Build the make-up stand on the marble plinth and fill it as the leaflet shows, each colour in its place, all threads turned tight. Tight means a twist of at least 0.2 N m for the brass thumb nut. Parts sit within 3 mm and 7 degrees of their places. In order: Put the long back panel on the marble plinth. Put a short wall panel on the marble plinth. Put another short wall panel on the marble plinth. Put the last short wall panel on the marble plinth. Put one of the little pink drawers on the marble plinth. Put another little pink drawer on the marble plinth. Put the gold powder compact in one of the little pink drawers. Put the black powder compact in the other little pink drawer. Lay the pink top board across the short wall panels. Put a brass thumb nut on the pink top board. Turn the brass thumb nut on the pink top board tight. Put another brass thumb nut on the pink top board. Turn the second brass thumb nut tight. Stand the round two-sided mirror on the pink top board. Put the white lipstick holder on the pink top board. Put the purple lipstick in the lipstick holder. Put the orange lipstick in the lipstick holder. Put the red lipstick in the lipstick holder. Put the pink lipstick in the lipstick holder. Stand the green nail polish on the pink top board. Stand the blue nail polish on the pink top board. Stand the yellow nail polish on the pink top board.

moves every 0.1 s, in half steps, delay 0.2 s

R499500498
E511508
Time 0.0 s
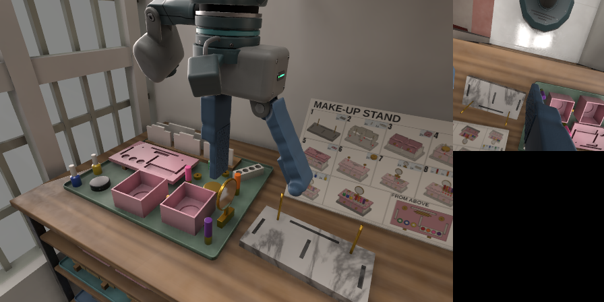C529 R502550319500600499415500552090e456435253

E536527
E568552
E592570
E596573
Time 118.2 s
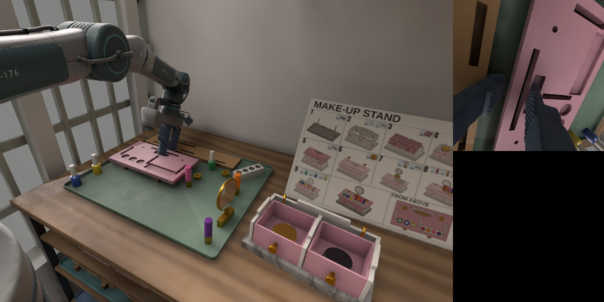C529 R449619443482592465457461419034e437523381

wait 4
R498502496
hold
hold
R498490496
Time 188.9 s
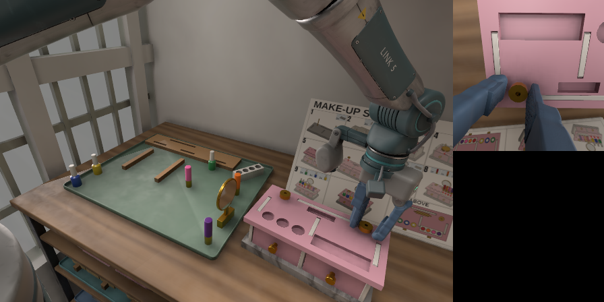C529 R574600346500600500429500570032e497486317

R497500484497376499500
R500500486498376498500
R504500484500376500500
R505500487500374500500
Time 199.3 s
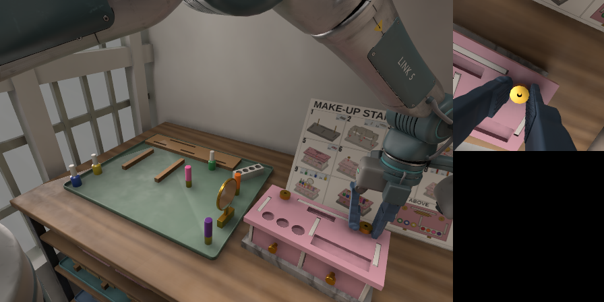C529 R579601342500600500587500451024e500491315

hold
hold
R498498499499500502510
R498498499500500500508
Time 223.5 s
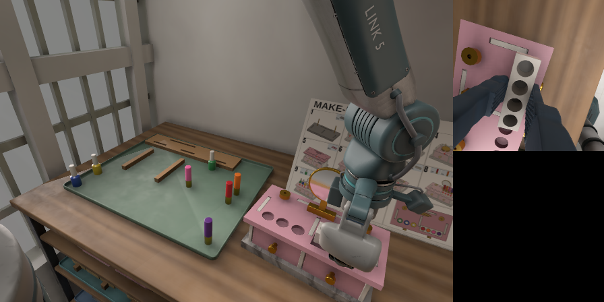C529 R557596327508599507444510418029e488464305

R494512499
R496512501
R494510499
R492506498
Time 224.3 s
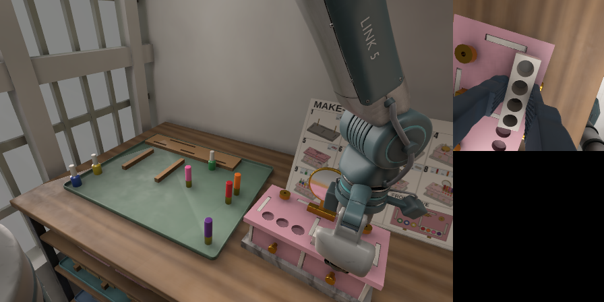C529 R557599327508599507444510418029e488466305

R499512498495498511500
hold
R497512499
hold
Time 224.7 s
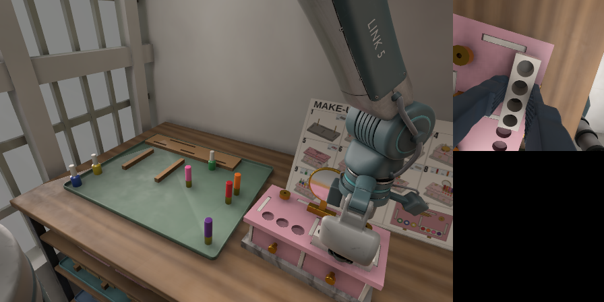C529 R557599327501600499443500418029e490469308

hold
R496508501502500503500
R496504501504500502500
R497496499508500497500
R497488499510500490500
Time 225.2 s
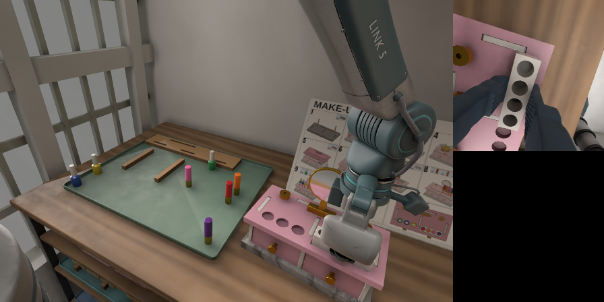C529 R557599327501600499443499418029e490469308

R497482499509500489500
R497484499508500490500
R499492498
hold
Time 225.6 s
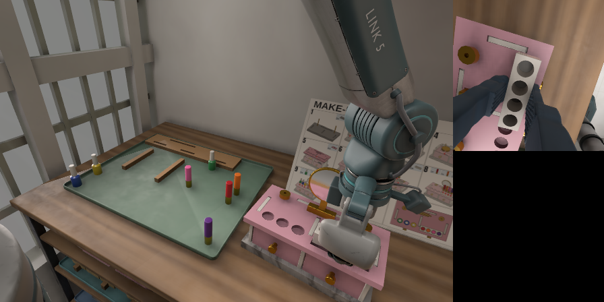C529 R557597327506600505444508418029e488466306

hold
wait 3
R496500501
hold
hold
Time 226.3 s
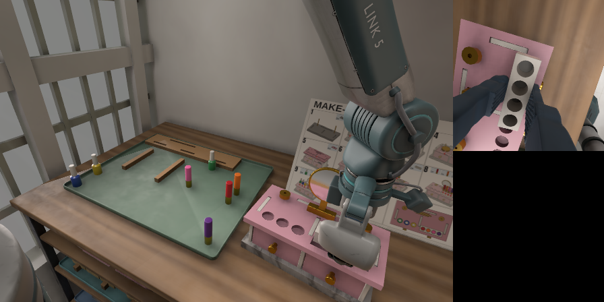C529 R557596327508600506444509418029e487464305

hold
R497504499
R497508499
R498512501501498502500
R498512501
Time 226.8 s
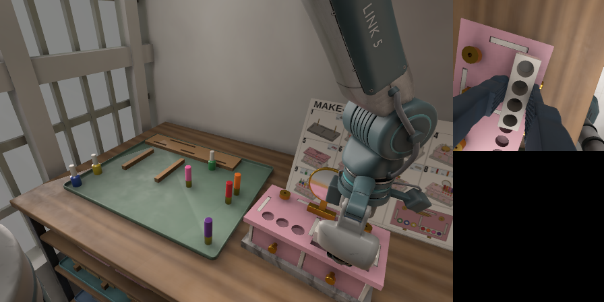C529 R557596327508600506444509418029e487464305

R497512499
R493508497
R491504497
R492504498496500505500
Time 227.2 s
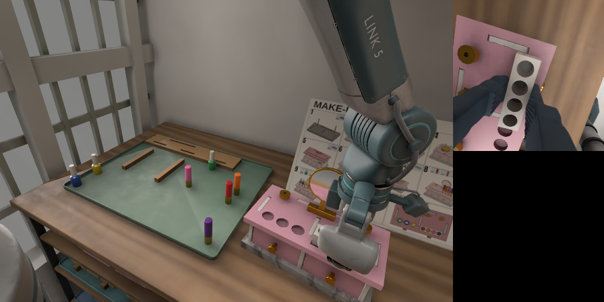C529 R557599327507600507444509417029e489466305

R496506501492500510500
R497508499489500512500
R497508499491500511500
hold
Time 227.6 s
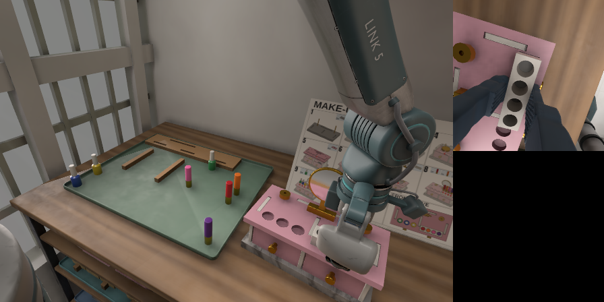C529 R556599327503600504444505417029e489467306

hold
R497502499
hold
hold
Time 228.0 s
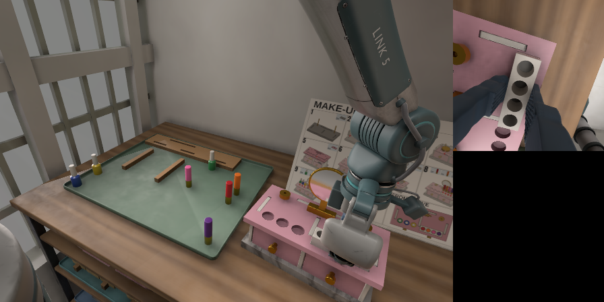C529 R556600327498600500444499417029e491470307

R499502498500500500510
hold
hold
hold
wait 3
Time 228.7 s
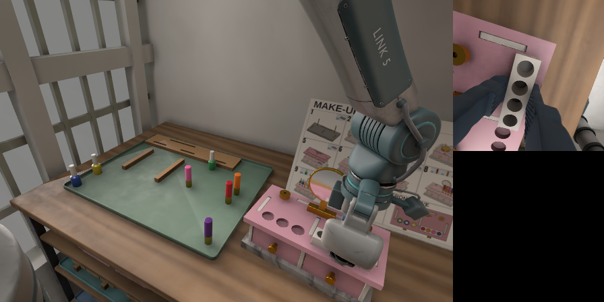C529 R557600327498600500444499417029e491470307

hold
R497496499
R497488499
R489476502
R475460505
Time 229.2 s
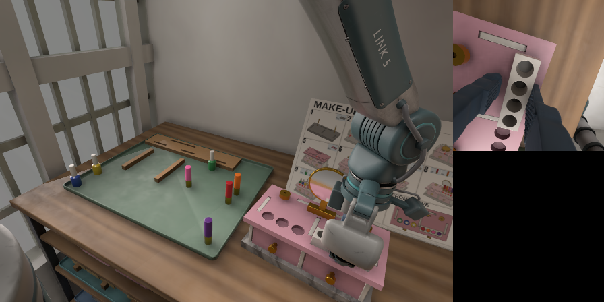C529 R557600327498600500444499417039e491470307

R451454514500500500489
R421460526
R398476538
R383488545500502500500
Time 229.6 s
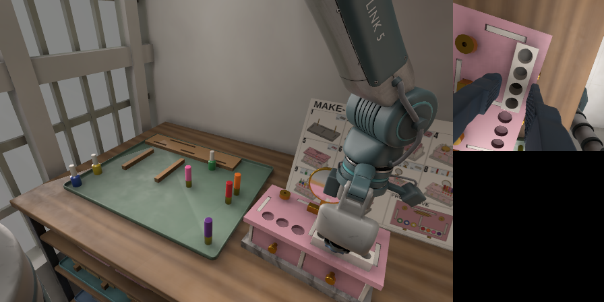C529 R552593328499600500444499417039e486464307

R377498547
R375502547500502500500
R374508546
R375516548
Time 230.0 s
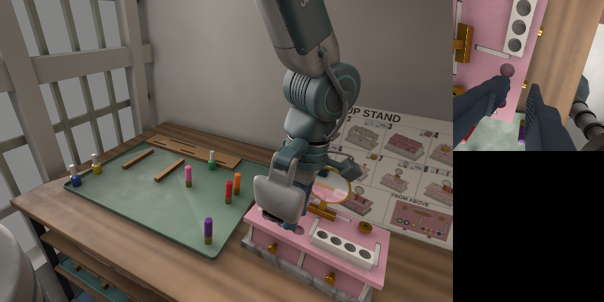C529 R530590337499600500443500418028e474453312

R382528543500500500500
R395542539
R417548531
R446546520
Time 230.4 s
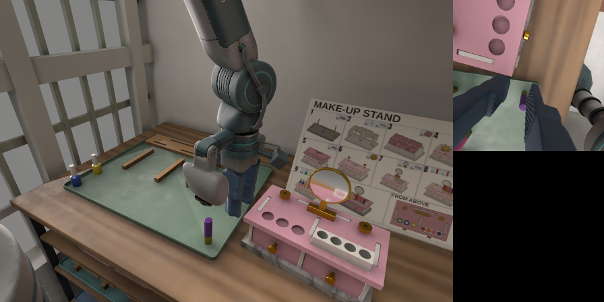C529 R506593346500600500442500418028e463448319

R472534509
R488518501
hold
hold
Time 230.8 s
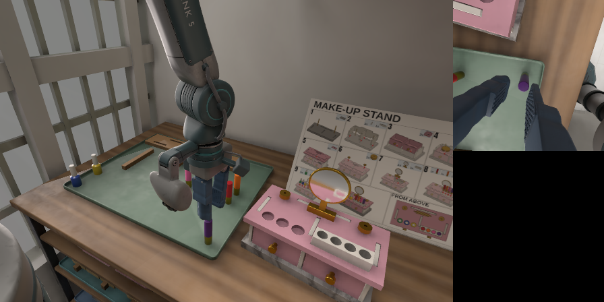C529 R494601351500600499442500418028e462451326

R500502500
hold
R499506498
R498512497
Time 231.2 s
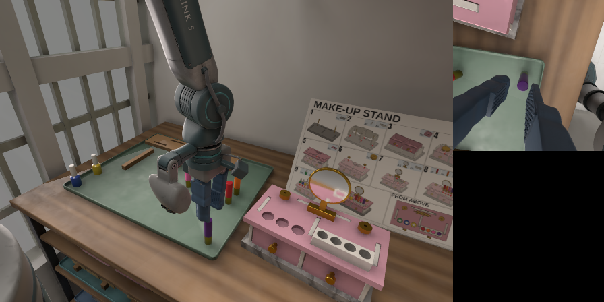C529 R493602351500600500443500418028e462451326

R498524497
R498534497
R499540498
R500540500
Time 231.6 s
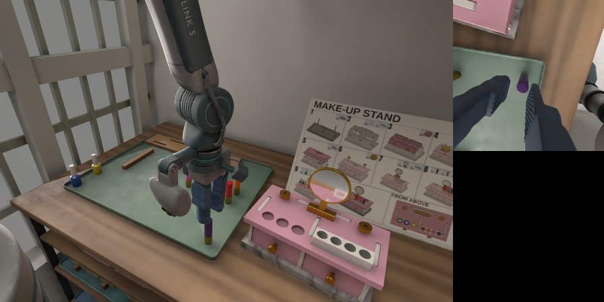C529 R493603351500600500443500418028e464453327

R500532500
R500522500
R500510500
hold
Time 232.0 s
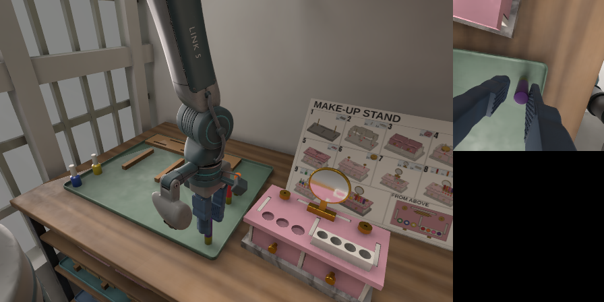C529 R493612351500600500443500418028e468458331

R497502499
R497502499500500500472
hold
hold
hold
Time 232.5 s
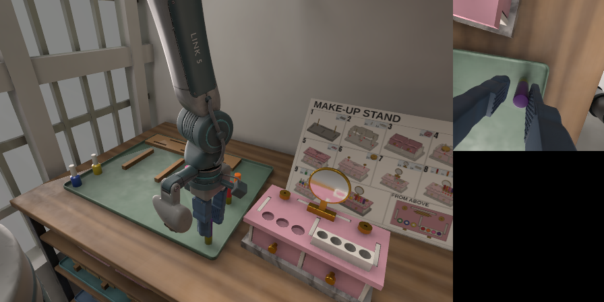C529 R493613351500600500443500418028e468459331

hold
hold
hold
hold
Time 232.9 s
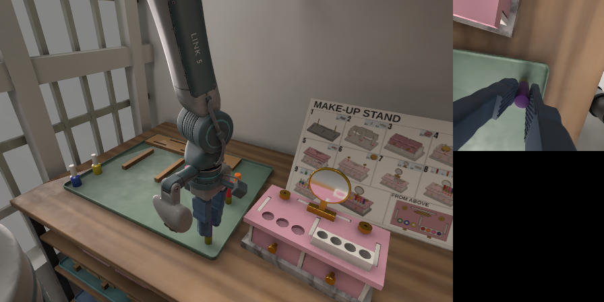C529 R494613351500600500443500418017e468459331

hold
hold
R501500497
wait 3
R499492498
R499476498
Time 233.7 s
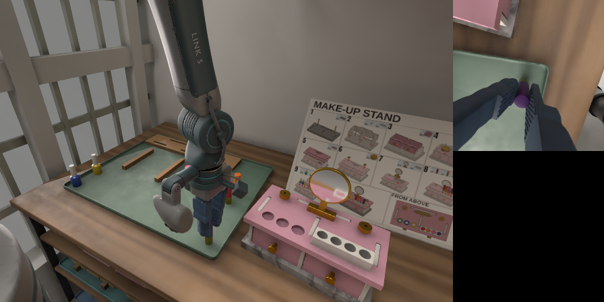C529 R494613351500600500443500418017e469459331

R505448497
R514422493
R535406483
R556404476
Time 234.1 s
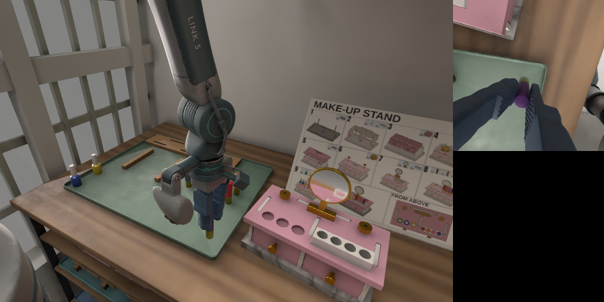C529 R495606351500600500443500418017e466455329

R582416467
R599432460
R613450456497498499500
R618462452
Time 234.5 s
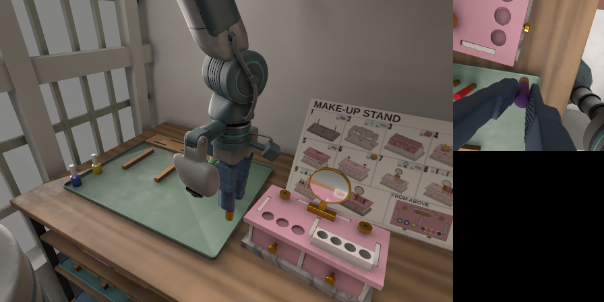C529 R508587346500600500443500418017e461446317

R620474452
R620480452498500497500
R622486451
R622492451
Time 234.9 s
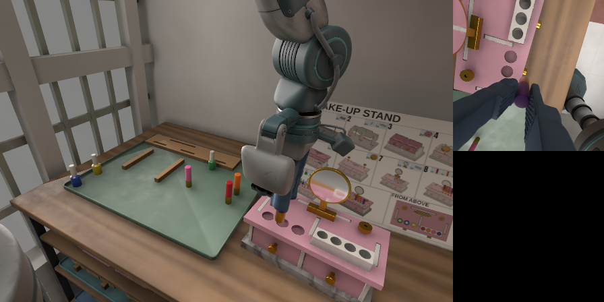C529 R532580336499600499443499418017e468448310

R617506455
R606518460498498497500
R576526470
R545524481
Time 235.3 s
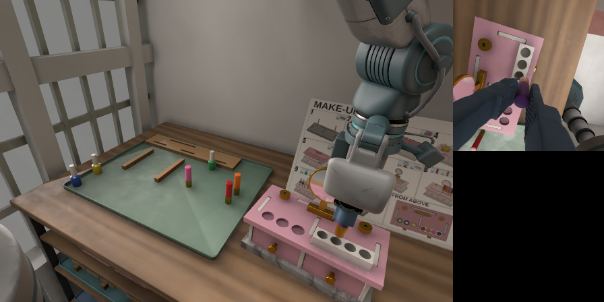C529 R556579327499600499443498418017e481457306

R519514492
hold
hold
hold
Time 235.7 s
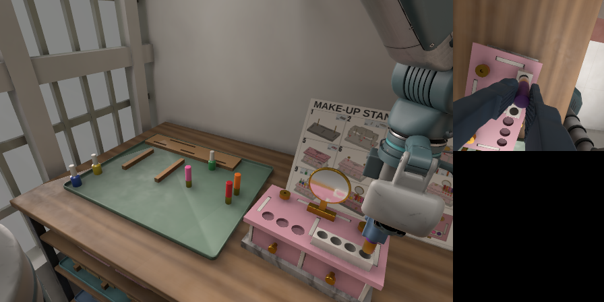C529 R565583323500600498444498417017e488465304

hold
hold
R496500501
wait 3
R497502499
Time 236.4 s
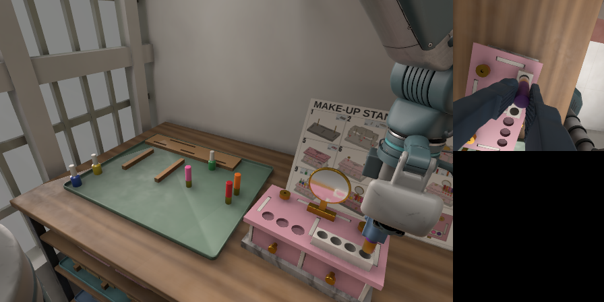C529 R565583323501600498444498417017e488465304

R497508499
R497512499
R497512499
R497512499
R497512499
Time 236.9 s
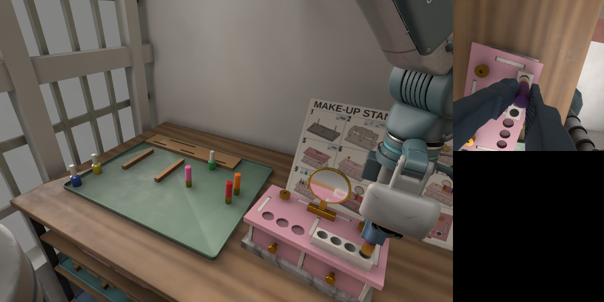C529 R565584323500600498444498417017e488466305

R497512499
R497512499
R496514498
R496514498
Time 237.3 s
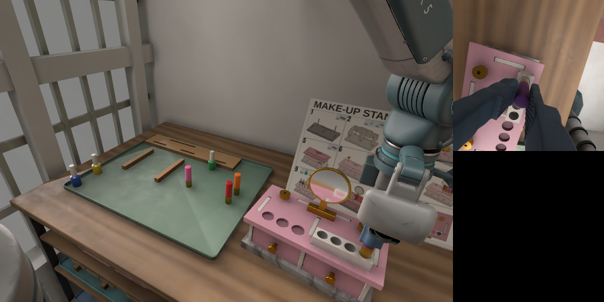C529 R565586323501600498444498417017e489467305

R497512499
R498510501
R498512501
R497512499
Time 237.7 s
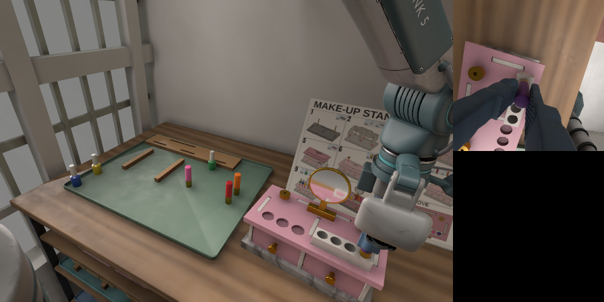C529 R565589323500600498444498417016e490468305

R496512498
hold
hold
R497502499500502500510
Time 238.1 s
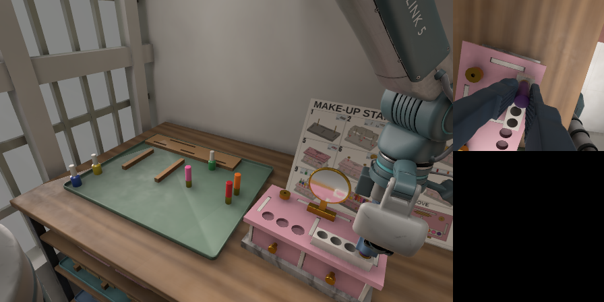C529 R565591323501600498444498417016e491469305

hold
hold
hold
R497498499
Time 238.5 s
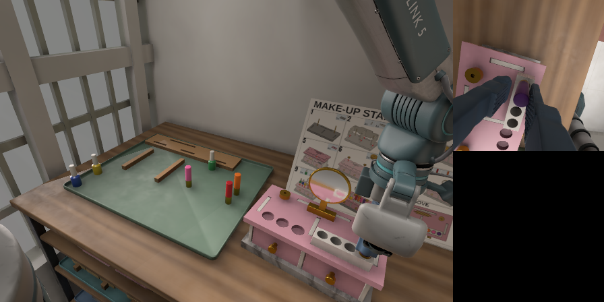C529 R565591323501600498443499418027e491469305

R496492498
R496480498
R490456500
R479436505500500500503
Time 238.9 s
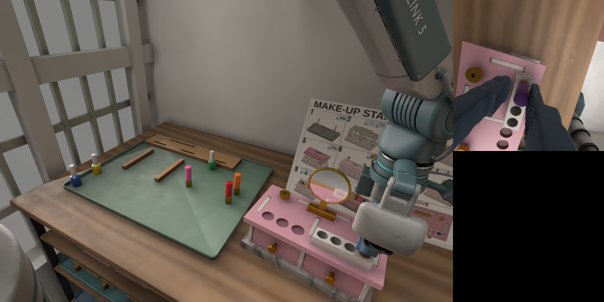C529 R565591323501600498443498418027e491469305

R455432523500500500503
R430448543501500502500
R412474570
R404496587
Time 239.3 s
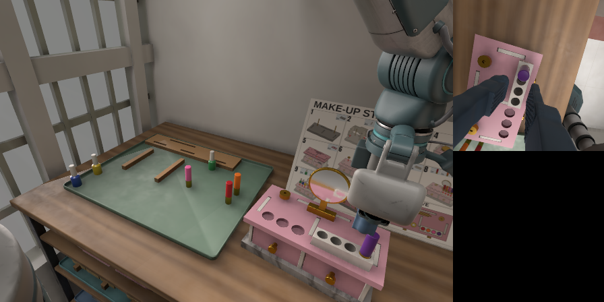C529 R559579326501600498443499418030e485461305

R406510603501500502500
R412514608
R418520614
R423522618
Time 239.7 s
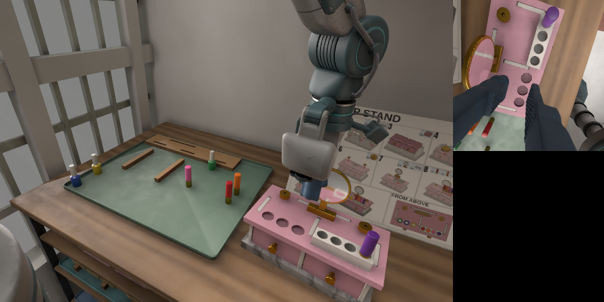C529 R541578344500600498443499418030e474454312

R430526621503502501500
R433530621
R435540618
R438548614
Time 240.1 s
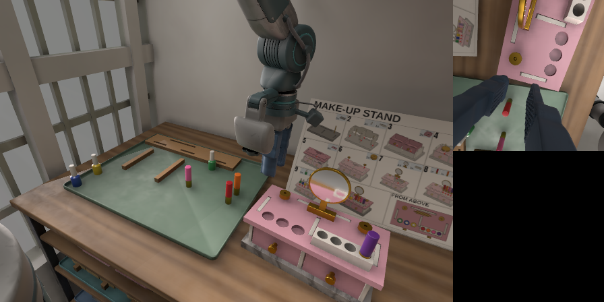C529 R526582368501600498442499418030e468455325

R447564598503500500500
R457574581
R471570552
R482552527503500500500
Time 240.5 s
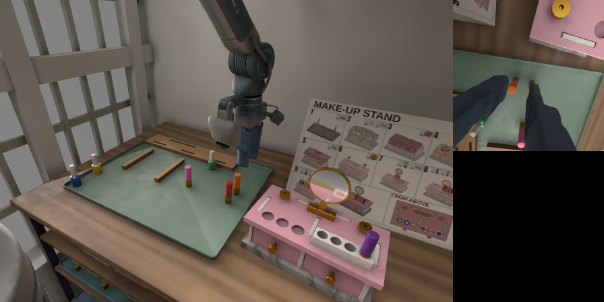C529 R515593390500600499442499418030e465462339

R494528509
hold
hold
hold
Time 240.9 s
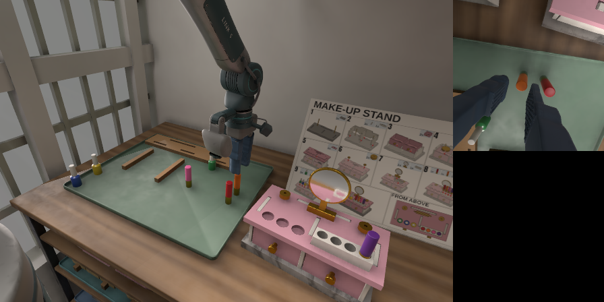C529 R512602396500600499442500418030e466470346

hold
hold
R500500497
hold
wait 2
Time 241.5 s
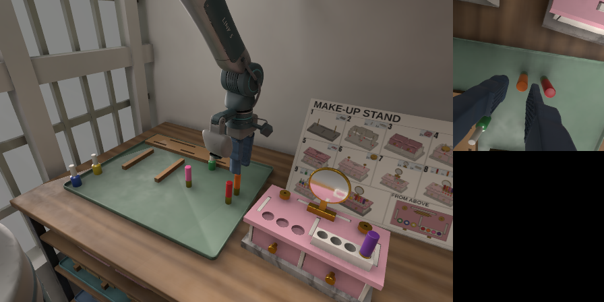C529 R512602396500600500442500418030e466470346

R499506498
R499514498
R499528498
R499536498
R498542501
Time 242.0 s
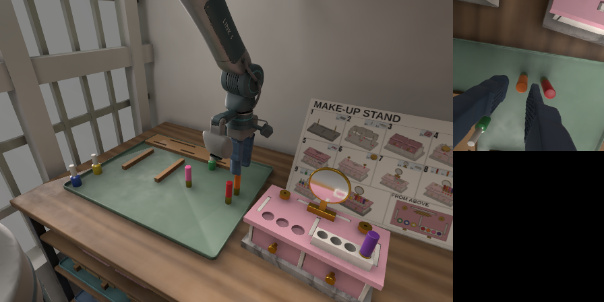C529 R512603396500600500442500418030e467471346

R498540501
R500532500
R500522500
R500510500
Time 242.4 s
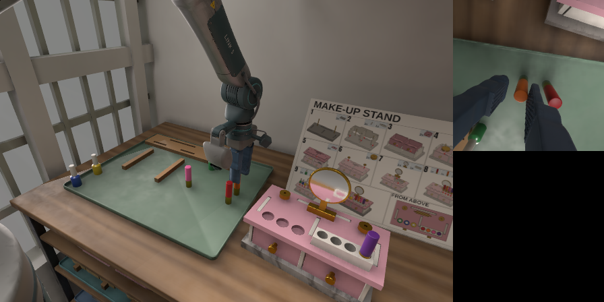C529 R512610396500600500442500418030e469476349

hold
hold
R499500498500500500471
hold
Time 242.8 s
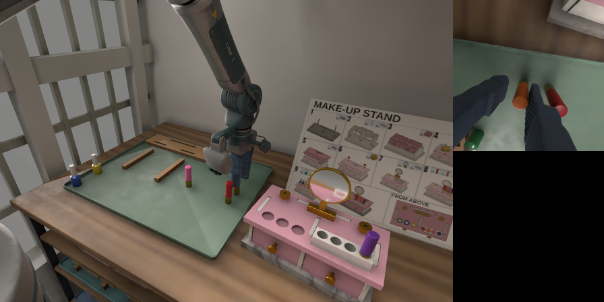C529 R512613396500600500442500418030e469478349

hold
hold
hold
hold
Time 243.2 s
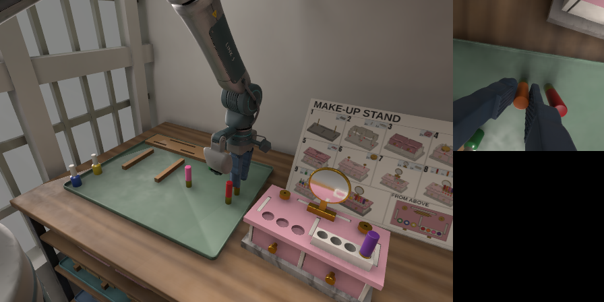C529 R512613396500600500442500418017e469478349

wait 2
R499490498
R498474497
R498440497
R499412491
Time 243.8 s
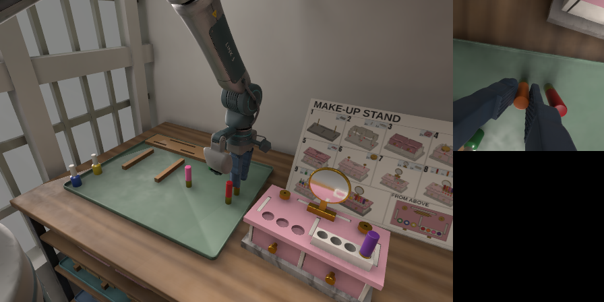C529 R512613396500600500442500418017e469477349

R504388475
R510386452
R521404422
R533432397
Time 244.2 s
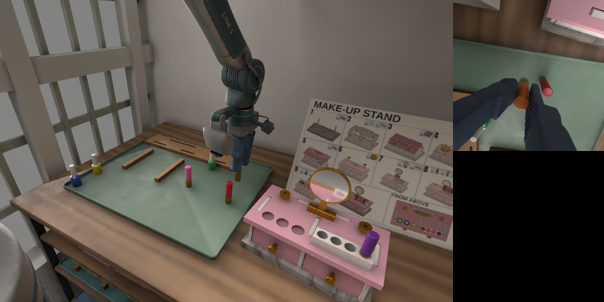C529 R512600395501600500442500418017e465466343

R550460380
R563476373497498502500
R574490375497498502500
R582496380
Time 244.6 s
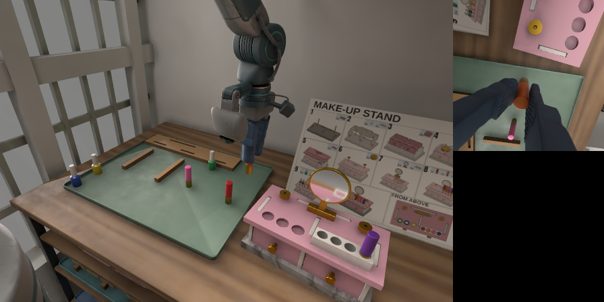C529 R519581375500600501442501418017e464454329

R591502385
R594506390497500499500
R594510397497498499500
R588516406
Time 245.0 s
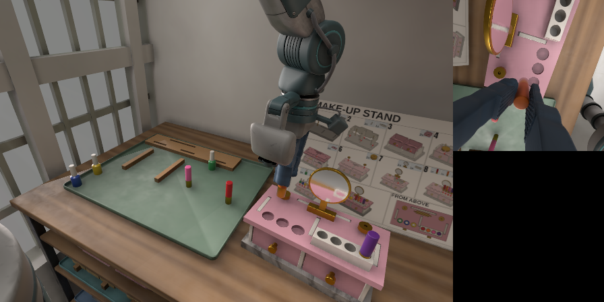C529 R535579351498600500443499418017e472453317

R567516428
R543516452
R519510478
hold
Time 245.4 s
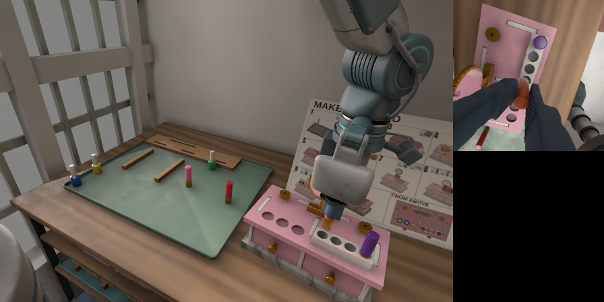C529 R552581333498600500444498417017e482459308

R499502498500500500500
hold
hold
R496502501
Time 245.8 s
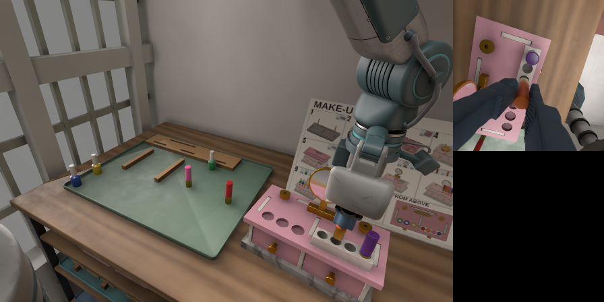C529 R555583330498600499444498417017e484461307

R496506501499500498500
R496510501
R497512499498500497500
R497512499
